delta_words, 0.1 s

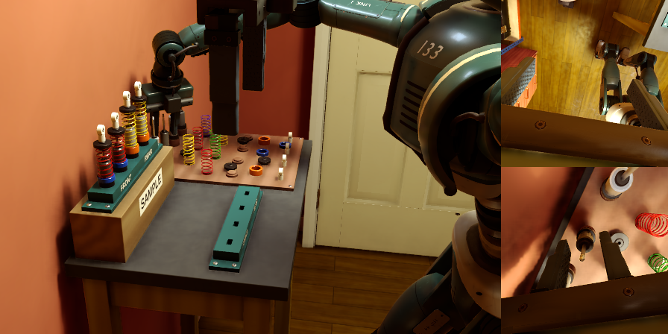R -193 481 1199, -13 97 23, 86 -1 51, 36. L -7 159 480, 0 100 0, 19 0 98, 110. Base. Camera 547, 1 43 90, 100 -1 0

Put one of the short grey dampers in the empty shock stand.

R left 2 down 17 away 4 tipaway 0 L right 0 B500500500
